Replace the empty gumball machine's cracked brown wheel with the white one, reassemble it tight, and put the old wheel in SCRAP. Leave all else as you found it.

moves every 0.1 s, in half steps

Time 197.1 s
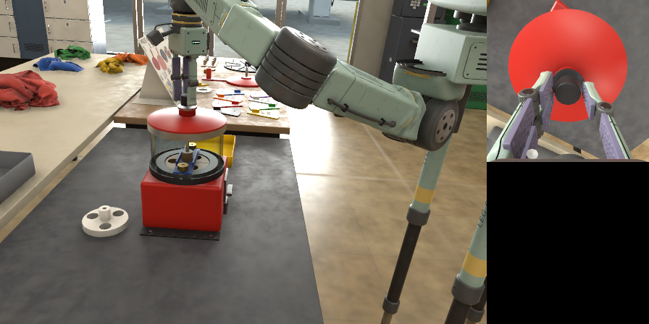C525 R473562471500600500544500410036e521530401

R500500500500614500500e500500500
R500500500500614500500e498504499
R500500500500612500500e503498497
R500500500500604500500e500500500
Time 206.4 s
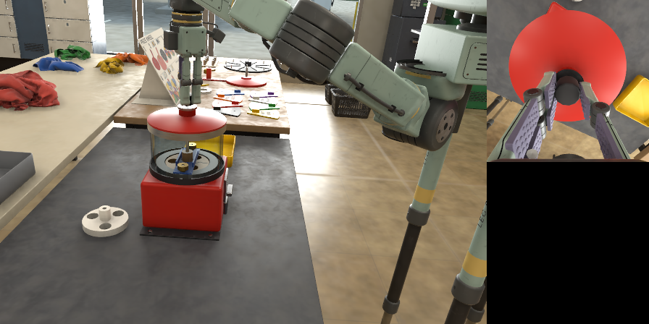C525 R473562471500600500444500583028e526521401

R500500500500388500500e496508499
R500500500500386500500
R500502500500388500500e500500500
R501500498500394500500e500498500
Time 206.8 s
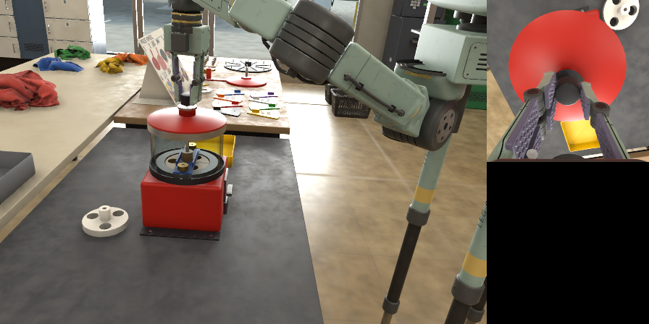C525 R473562471500600500402500518028e526521401

R500498500500430500500
R500494500
hold
hold
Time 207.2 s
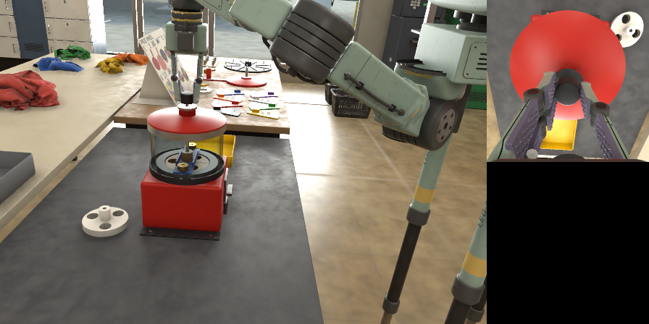C525 R473561471500600500400500496028e526520401

hold
R500484500
R502468501
R513462501
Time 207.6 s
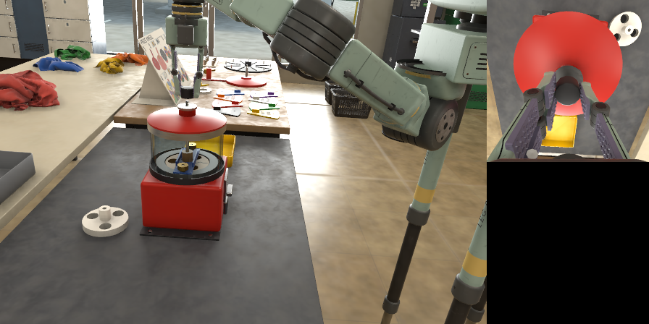C525 R473557471500600500400500497028e527519402

R527470497500502500500
R556480494500510500500
R580492492500520500500
R593504491500530500500e534502455
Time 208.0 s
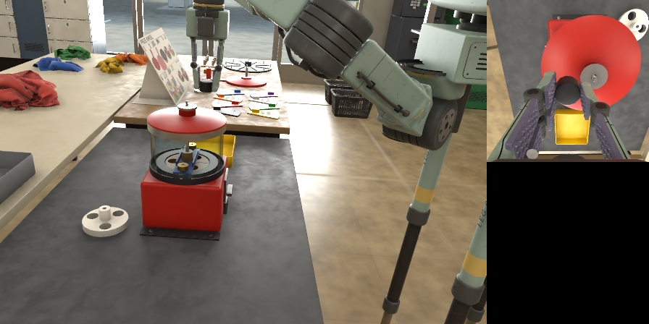C525 R486554470499600500400499506028e531517397

R591516492499540497500
R586540493499554497500
R580566492499566497500
R569590494501574498500
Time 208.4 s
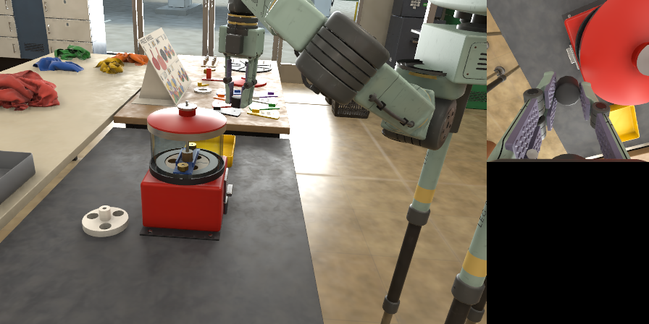C525 R501561469499600500408499539028e535524388

R558606494501580498500e491582467
R546614496499580497500e501562470
R539618498499580497500e504554474
R536624497500582500500e500570478
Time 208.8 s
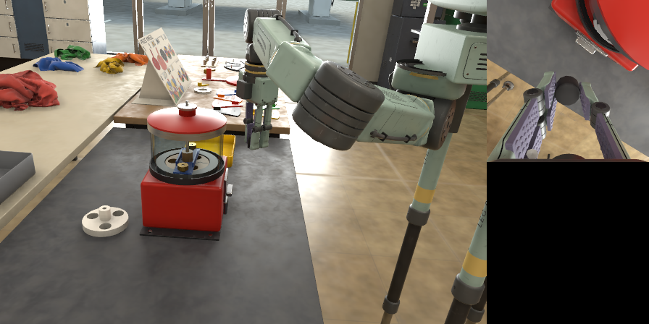C525 R513588468500600500450500587028e534538381

R531620497502580501500e496586483
R531622497500578500500e498586484
R527618497500568500500e502574490
R522612498500552500500
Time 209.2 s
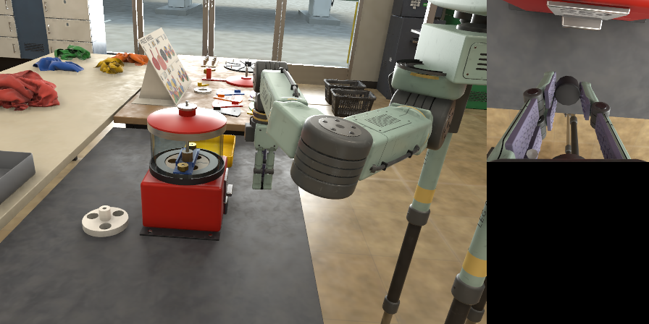C525 R518610467500600500496500600028e534555378

R518602498500534500500
R511582498500518500500
R507564498500508500500
R502544501
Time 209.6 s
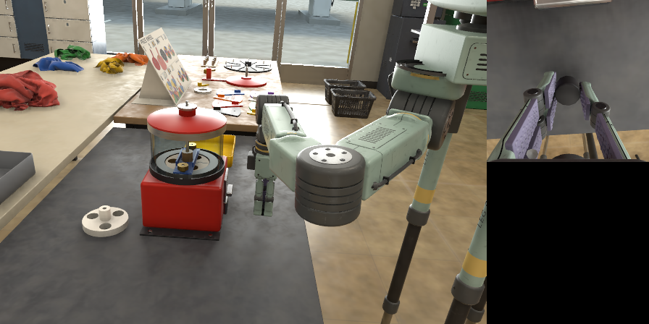C525 R521628467500600500513500599028e535566377

R500530500
R500520500
R500514500
R500506500
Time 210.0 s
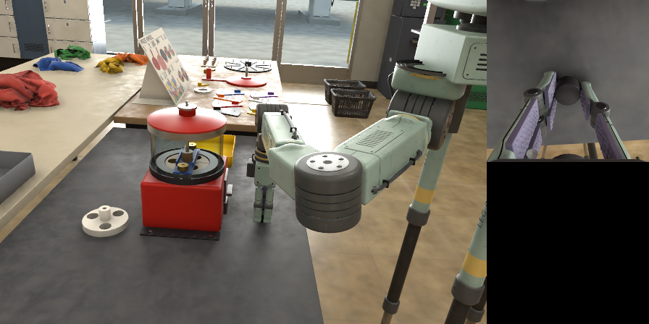C525 R521633467500600500513500599028e535568378

hold
hold
R500502500500500500518
hold
hold
